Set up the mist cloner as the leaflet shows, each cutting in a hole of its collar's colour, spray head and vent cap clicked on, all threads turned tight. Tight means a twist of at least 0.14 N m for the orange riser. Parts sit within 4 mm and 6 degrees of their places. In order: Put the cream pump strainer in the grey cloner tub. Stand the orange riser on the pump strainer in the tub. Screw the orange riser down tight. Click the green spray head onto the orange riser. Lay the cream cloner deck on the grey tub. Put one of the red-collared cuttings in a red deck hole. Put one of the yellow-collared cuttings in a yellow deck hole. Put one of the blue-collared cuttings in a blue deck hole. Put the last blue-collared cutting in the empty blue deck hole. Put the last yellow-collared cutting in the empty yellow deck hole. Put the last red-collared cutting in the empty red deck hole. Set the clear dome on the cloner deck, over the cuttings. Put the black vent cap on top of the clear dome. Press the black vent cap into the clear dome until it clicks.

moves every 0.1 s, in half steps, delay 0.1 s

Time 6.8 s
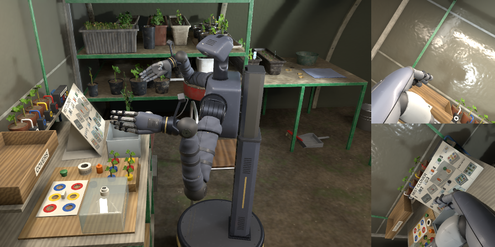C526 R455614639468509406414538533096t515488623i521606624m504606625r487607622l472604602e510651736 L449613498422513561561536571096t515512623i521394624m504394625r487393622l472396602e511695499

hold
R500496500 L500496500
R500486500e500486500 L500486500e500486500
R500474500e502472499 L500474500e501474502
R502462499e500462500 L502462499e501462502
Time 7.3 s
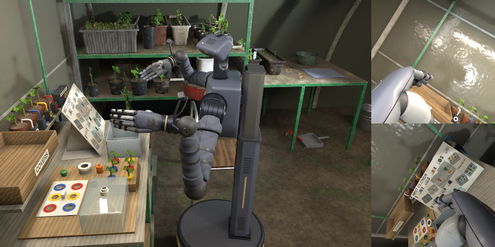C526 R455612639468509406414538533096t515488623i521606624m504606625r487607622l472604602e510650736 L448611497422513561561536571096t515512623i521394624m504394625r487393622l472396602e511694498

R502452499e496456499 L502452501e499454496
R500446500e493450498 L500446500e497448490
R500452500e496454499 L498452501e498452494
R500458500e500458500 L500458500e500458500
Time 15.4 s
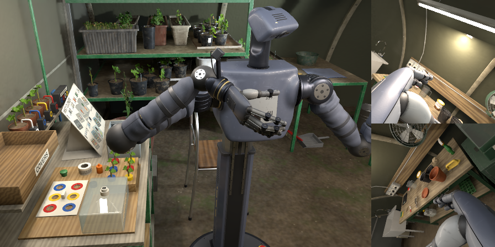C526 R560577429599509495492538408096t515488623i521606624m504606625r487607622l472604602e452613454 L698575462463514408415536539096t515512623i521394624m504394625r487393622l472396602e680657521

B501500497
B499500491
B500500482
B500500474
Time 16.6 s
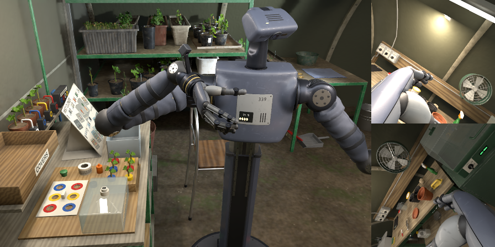C526 R532577431594509468467538413096t515488623i521606624m504606625r487607622l472604602e435613485 L674575425440513421429536560096t515512623i521394624m504394625r487393622l472396602e672657488

L498500501 B500500425
B500500422
B500500419
B500500417
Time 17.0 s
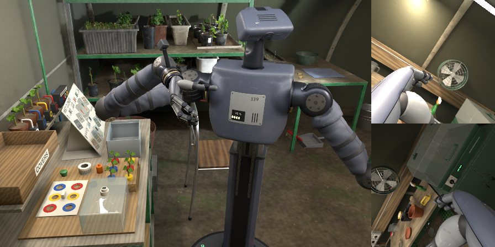C526 R510577441585509448449538423096t515488623i521606624m504606625r487607622l472604602e428613516 L647575404424513436444536575096t515512623i521394624m504394625r487393622l472396602e660657465

B500500416
B500500416
B500500416
B500500417
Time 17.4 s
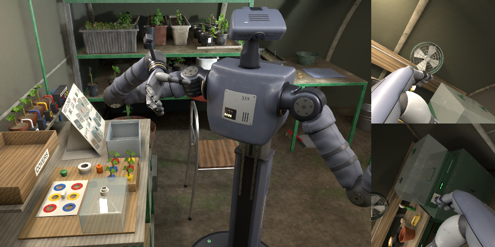C526 R489577458569509428431538438096t515488623i521606624m504606625r487607622l472604602e428613551 L612575387410513458465536586096t515512623i521394624m504394625r487393622l472396602e640657444

R501500502 B500500418
B500500420
B500500423
B500500427
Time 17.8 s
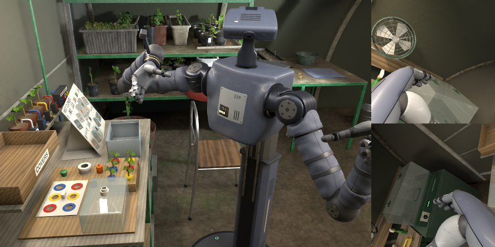C526 R475577476552509415419538455096t515488623i521606624m504606625r487607622l472604602e437613584 L580575381403513478484536592096t515512623i521394624m504394625r487393622l472396602e617657428

B500500431
B500500435
L502500499 B500500440
B500500446
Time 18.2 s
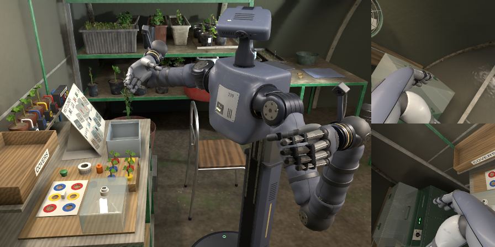C526 R465577500530509405411538475096t515488623i521606624m504606625r487607622l472604602e451613610 L543575381401513502507536593096t515512623i521394624m504394625r487393622l472396602e594657419

B500500452
R501500498 L502500499 B500500458
B500500465
L502500499 B500500472
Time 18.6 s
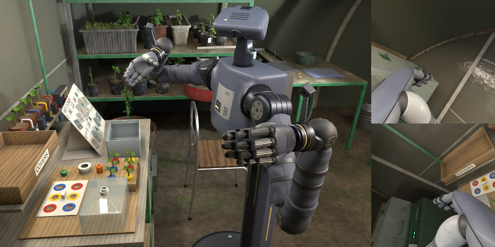C526 R461577515516509402408538489096t515488623i521606624m504606625r487607622l472604602e464613626 L521575386402513517520536591096t515512623i521394624m504394625r487393622l472396602e577657417

B500500479
L502500499 B500500487
R499498498 L504500499 B500500494
hold
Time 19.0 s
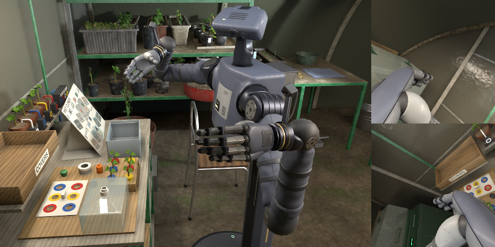C526 R460577522509509401408538495096t515488623i521606624m504606625r487607622l472604602e471613632 L512575390404513523526536589096t515512623i521394624m504394625r487393622l472396602e569657416

hold
hold
hold
hold
Re491520482
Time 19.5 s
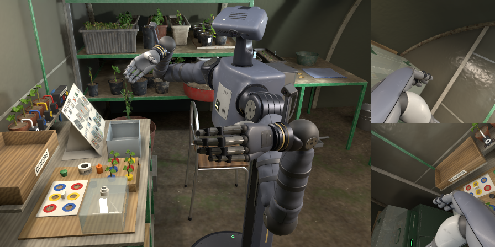C526 R460577522509509401408538495096t515488623i521606624m504606625r487607622l472604602e471613632 L512575390404513523527536589096t515512623i521394624m504394625r487393622l472396602e569657416

Re481542458
Re477554442
Re477558436
Re479554429
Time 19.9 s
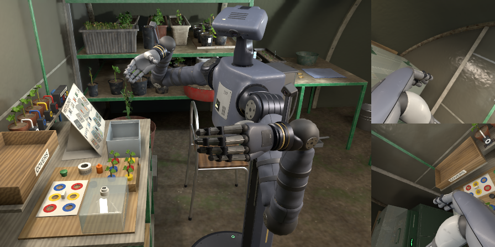C526 R460576522509509401408538495096t515488623i521606624m504606625r487607622l472604602e467621625 L512575390404513523527536589096t515512623i521394624m504394625r487393622l472396602e569657416

Re481550422
Re484548417
Re489542414
Re493538410
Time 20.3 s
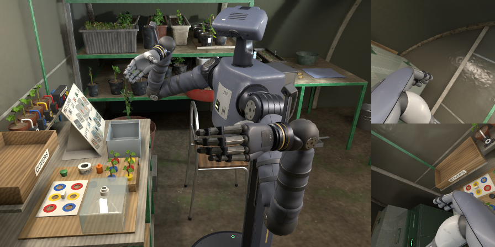C526 R460577522509509401408538495096t515488623i521606624m504606625r487607622l472604602e463632609 L512575390404513523527536589096t515512623i521394624m504394625r487393622l472396602e569657416

Re496532409
Re498524421
hold
hold
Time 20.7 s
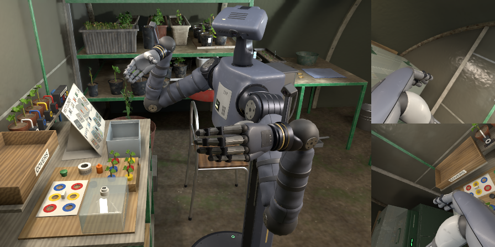C526 R460577522509509401408538495096t515488623i521606624m504606625r487607622l472604602e462639590 L512575390404513523527536589096t515512623i521394624m504394625r487393622l472396602e569657416

hold
hold
Rr500499500
Ri501500500m501500500r500482501l500495503
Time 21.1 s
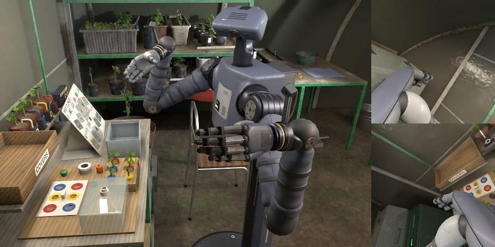C526 R460577522509509401408538495096t515488623i521606624m504606625r487607622l472604602e462639589 L512575390404513523527536589096t515512623i521394624m504394625r487393622l472396602e569657416

Ri502500500r501452490l503467506
Ri502500500m502500500r502439461l507440489
Rr502459450l507445459
Rr501485464l502474455
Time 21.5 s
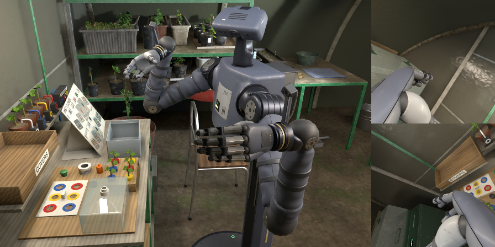C526 R460577522509509401408538495096t515488623i523605624m505606625r488568617l474580609e462639589 L512575390404513523527536589096t515512623i521394624m504394625r487393622l472396602e569657416

Rr501498482l501496474
Rl500501491
R498502501t500503501i500494501m500497500r500500495l501500496
R490512503504498501500t500511501i500485501m500488500e506506521
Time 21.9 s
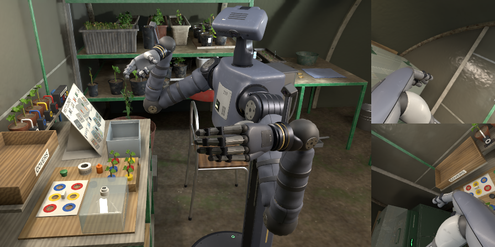C526 R460577522509509401408538495096t515488623i523606624m506606625r490540568l479539562e462639589 L512575390404513523527536589096t515512623i521394624m504394625r487393622l472396602e569657416

R479524506509494504500t500512501m500488500e515508550
R461544509519488507500t500511500i501496500m500489500e525510584
R444564514526484509500t500504500i501498500m500495500e533514584
R436576517530482510500t500504500i500497500m500498500
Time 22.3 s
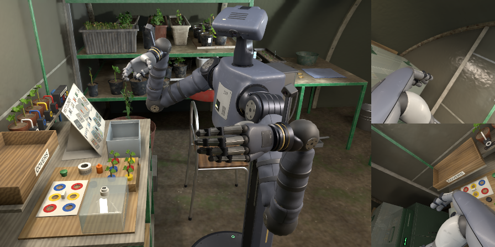C526 R456582523513517402407536494077t515501624i523591625m506593625r490540566l479539560e465641599 L512575389404513523527536589096t515512623i521394624m504394625r487393622l472396602e569657416

R437580514531480512500t500512500i499492500m500494499r500501498l500500498
R439582512531482514500t500501500i499500500m500499500r500501500l500500499
R439582514531482514500i500503500r500500501
R440582515532484516500l500500501
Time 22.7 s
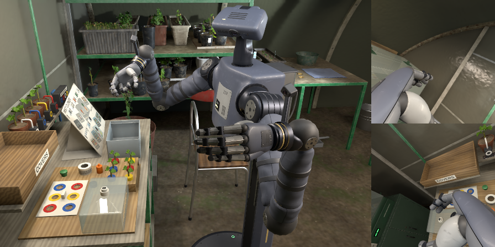C526 R442600526524540411405530488064t515509625i523587626m506588625r490540565l479539559e471644610 L512575390404513523527536589096t515512623i521394624m504394625r487393622l472396602e569657416

R442582515532484516500
R444582514532486516500
R444584514532486516500
R444584514532486518500
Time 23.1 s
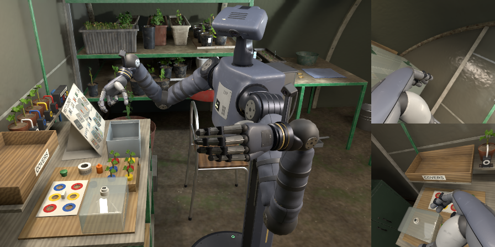C526 R430619530529562427404523482071t515504624i523590626m506590625r490540566l478539560e473643614 L512575390404513523527536589096t515512623i521394624m504394625r487393622l472396602e569657416

R444582514532486518500
R446582514532486518500
R446584514530488518500e497510484
R446584514530488518500e498512480
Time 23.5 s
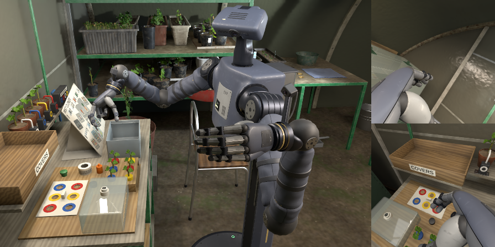C526 R417638534527580447404516476071t515504624i523590626m506590625r490540566l478539560e473642614 L512575390404513523527536589096t515512623i521394624m504394625r487393622l472396602e569657416

R447586511530490518500
R445584512531490520500
R445586512529490521500
R445584512529490521500
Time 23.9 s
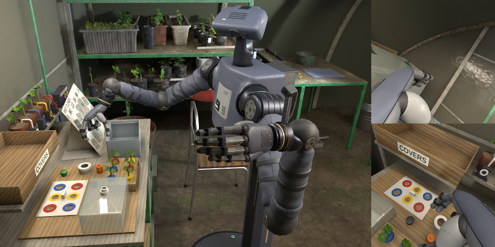C526 R405657538519593469405510470071t515504624i523590626m506590625r490540566l478539560e472644611 L512575390404513523527536589096t515512623i521394624m504394625r487393622l472396602e569657416

R445584512529492521500
R447584511526492519500
R449580511522494519500
R459562510517496514500
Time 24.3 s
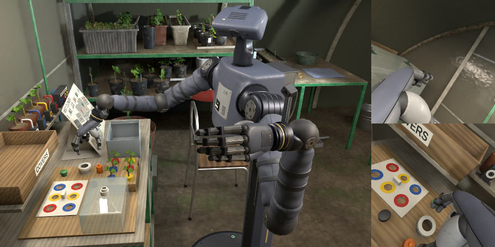C526 R393676541507599491406504465072t515504624i523590626m506590625r490540566l478539560e471645606 L512575390404513523527536589096t515512623i521394624m504394625r487393622l472396602e569657416

R473540506511498509500
R486520502
hold
hold
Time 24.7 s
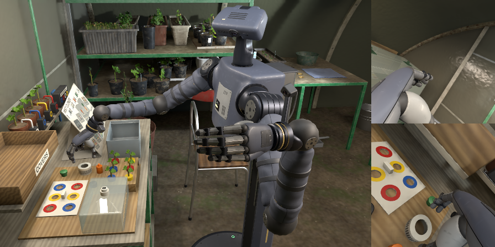C526 R386686543500600500407500463072t515504624i523591626m506590625r490540566l478539560e470646603 L512575390404513523527536589096t515512623i521394624m504394625r487393622l472396602e569657416

hold
hold
hold
R500512500
R501526498
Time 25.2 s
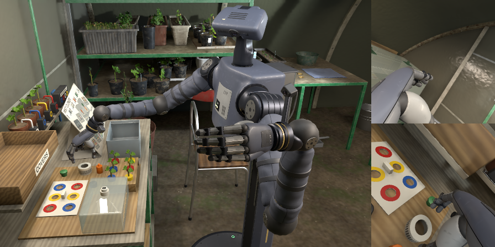C526 R386686543500600500407500463072t515504624i523590626m506590625r490540566l478539560e470646603 L512575390404513523527536589096t515512623i521394624m504394625r487393622l472396602e569657416

R501542498
R499548498t500504500i500496500m500496500
R500542500t500505500m500495500
R502526499t500505500i500496500m500495500
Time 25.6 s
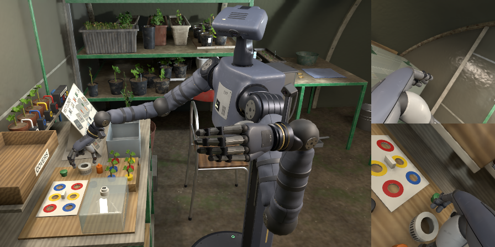C526 R386694543500600500407500463070t515504624i523590626m506589625r490540566l478539560e472649601 L512575390404513523527536589096t515512623i521394624m504394625r487393622l472396602e569657416

R500510500t500504500i500496500m500495500
R500502500t500504500i500496500m500495500
Rt500504500i500495500m500495500
Rt500504500i500495500m500495500
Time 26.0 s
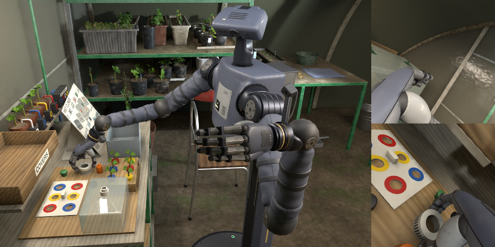C526 R386698543500600500407500463058t515510624i523584625m506582625r490540566l478539560e472650601 L512575390404513523527536589096t515512623i521394624m504394625r487393622l472396602e569657416

Rt500504500i500495500m500495500
Rt500499500i500495500m501500500
Ri501500500m500499500
Rt500509500i500497500m500496499r500500499l501500499
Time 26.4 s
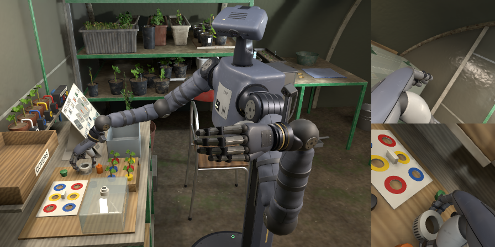C526 R386698543500600500407500463053t515511625i523579626m506579626r490540566l478539560e472650601 L512575390404513523527536589096t515512623i521394624m504394625r487393622l472396602e569657416

Rt501519498i499494499m500491498r500500497l501500497
Rt501524496i499489498m500489497
Rt501522496r500500497l501500497
Rt501522496i499488498m500487497r500500497
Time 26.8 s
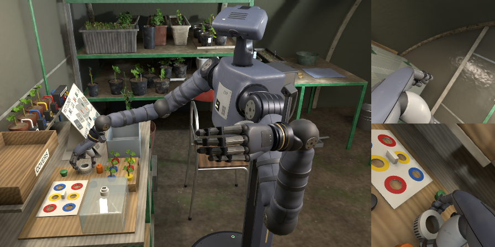C526 R386698543500600500407500463050t515514625i524578625m506579625r490540563l479539557e472650601 L512575390404513523527536589096t515512623i521394624m504394625r487393622l472396602e569657416

R500498500r500500497l501501498
R501492504r500500497l500500498
R501480510
R503458526500504500500t501523496r500501497l500500498
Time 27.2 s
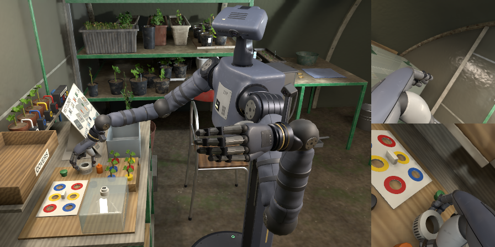C526 R386697543500600500407500463049t515513624i524578625m507578625r490540560l479539554e472649601 L512575390404513523527536589096t515512623i521394624m504394625r487393622l472396602e569657416

R505438544500508500500
R510428562500516500500
R516426568500524500500r500501498l500501499e509478558
R521428571500530500500
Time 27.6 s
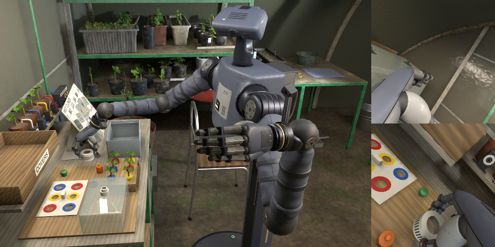C526 R388683554500600500404500472049t515513624i524577625m507578625r490541558l479540552e473647609 L512575390404513523527536589096t515512623i521394624m504394625r487393622l472396602e569657416

R526432574500532500500
R535440575499532498500r499502499l500501499
R543448577499532498500
R555464580499532498500
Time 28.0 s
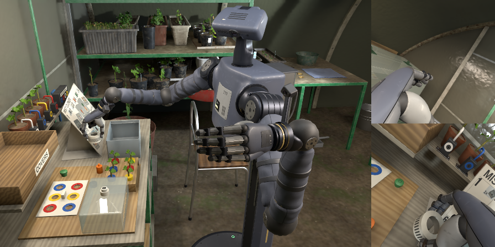C526 R394669570499600500400499495049t515513624i524577625m507578625r490542556l478541551e477642621 L512575390404513523527536589096t515512623i521394624m504394625r487393622l472396602e569657416

R563478580500532500500
R569492578501532498500
R571500577501532498500
R570508575499532498500
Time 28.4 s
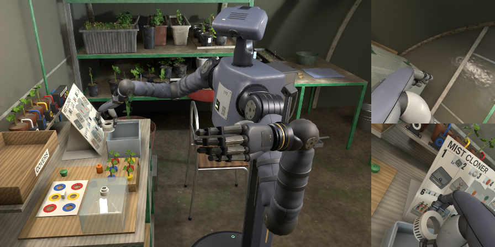C526 R408665587499600500402500519049t515513624i524577625m507578625r490543556l478541551e487639635 L512575390404513523527536589096t515512623i521394624m504394625r487393622l472396602e569657416

R566512570499530498500e560464562
R553512553501522498500
R533508534502514499500
R515504516500508500500
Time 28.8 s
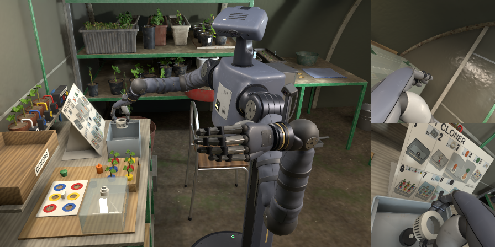C526 R421667600500600500407500537049t515513624i524577625m507578625r490543556l478541551e499633647 L512575390404513523527536589096t515512623i521394624m504394625r487393622l472396602e569658416

R504502505
hold
R500500500501500498500
hold
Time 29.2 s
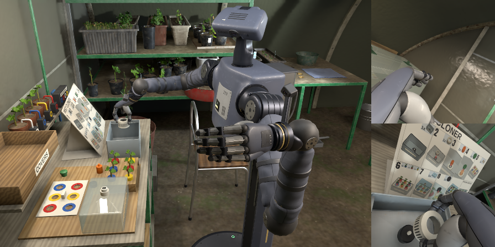C526 R422667601499600500408500539049t515513624i524577625m507578625r490543556l478541551e501631649 L512575390404513523527536589096t515512623i521394624m504394625r487393622l472396602e569657416

R500500500
hold
hold
R500520500
R499546498
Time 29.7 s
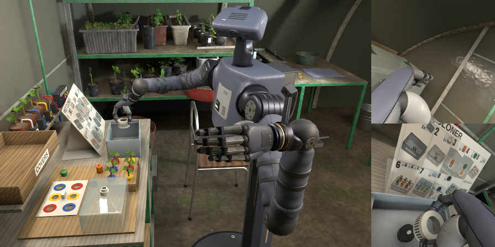C526 R422668601500600500408500540049t515513624i524577625m507578625r490543556l478541551e501631649 L512575390404513523527536589096t515512623i521394624m504394625r487393622l472396602e569657416

R499572496502500501500
R497588497
R497588497502500501500
R498576499
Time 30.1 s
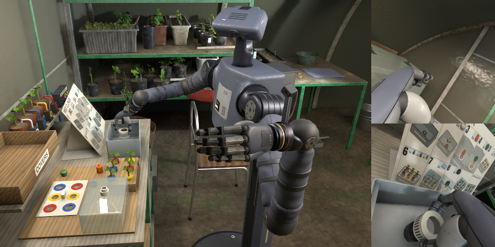C526 R421684601500600501408499540049t515513624i524577625m507578625r490543556l478541551e503637647 L512575390404513523527536589096t515512623i521394624m504394625r487393622l472396602e569657416

R500560500
R502548499
R500534500
R500524500
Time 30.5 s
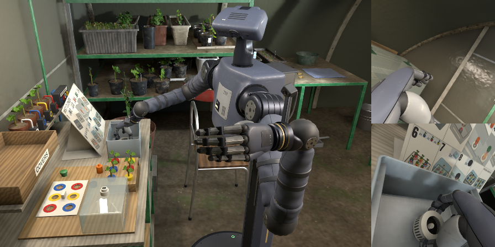C526 R421696600500600502408499539049t515513624i524577625m507578625r490543556l478541551e505643644 L512575390404513523527536589096t515512623i521394624m504394625r487393622l472396602e569657416

R500514500
hold
hold
hold
Rt503523496m499488497e508514491
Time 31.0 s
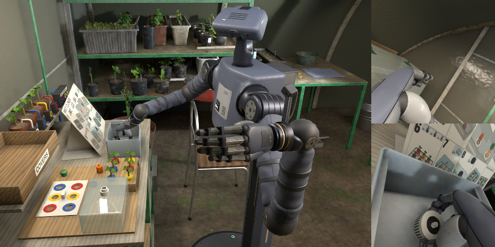C526 R421699601499600502408499540049t515513624i524577625m507578625r490543556l478541551e506645643 L512575390404513523527536589096t515512623i521394624m504394625r487393622l472396602e569657416

Re520536477
Re526548467
Re527552463
Re524548462
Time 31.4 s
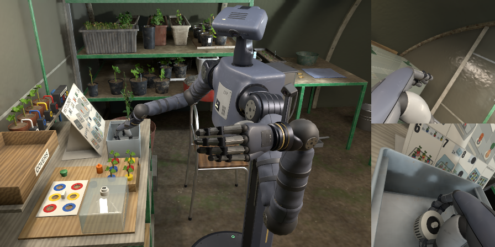C526 R421699601500600502408499539049t516513624i524577625m506578625r490543556l478541551e509651639 L512575390404513523527536589096t515512623i521394624m504394625r487393622l472396602e569657416

Re515532473
Rt500523496
R500500500
hold
